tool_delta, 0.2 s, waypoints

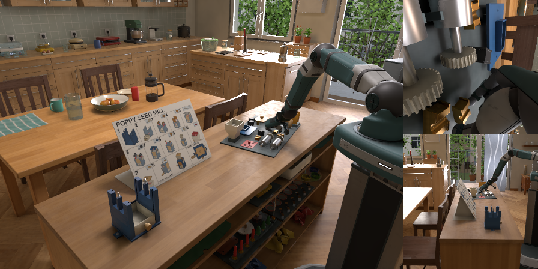R 423 650 1478, 43 72 54, -85 13 50, 21, tips 15 22 124, 15 73 125, 6 43 74. Base. Camera 1474, 0 42 91, 100 -1 0

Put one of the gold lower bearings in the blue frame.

R499500501505514505502t500500500i500504500m500500500 B500500500
